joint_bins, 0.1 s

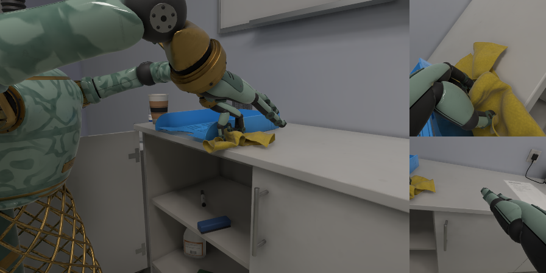R joints 112 61 85 74 123 65 -170, 476 -229 432, -8 54 -84, 98 20 3, 24, tips 47 87 63, 23 120 81, 4 127 88. L joints 108 13 76 70 -107 -78 83, 530 77 344, 2 -4 -100, -92 -40 0, 20, tips 13 -18 104, 13 -63 105, 5 -37 59. Torso joints 423. Camera 431 -611 508, 4 98 -22, 100 -4 -1

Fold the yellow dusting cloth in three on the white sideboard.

128 128 128 128 128 128 128 77 128 128 128 128 128 128 128 128 128 128 128 128 128 128 128 128 65 128 128 128 128 128 128 128 128 128 128
